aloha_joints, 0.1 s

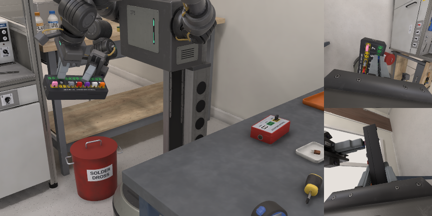R joints 113 -16 -118 102 -29 -57 -139, 531 235 143, 73 63 -26, 10 -48 -87, 35. L joints -48 145 45 89 -37 45 148, 600 237 194, 9 -48 -87, -21 -86 46, 4. Torso joints 634. Camera 1002 1187 505, -58 -71 -39, -77 63 0
[-0.836, 2.531, 0.782, 1.560, -0.648, 0.780, 2.579, 0.04, 1.970, -0.286, -2.051, 1.773, -0.503, -0.998, -2.432, 0.32, 0.634]

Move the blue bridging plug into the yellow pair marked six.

[-0.826, 2.539, 0.772, 1.531, -0.658, 0.825, 2.562, 0.00, 1.963, -0.283, -2.041, 1.772, -0.522, -0.997, -2.417, 0.00, 0.634]
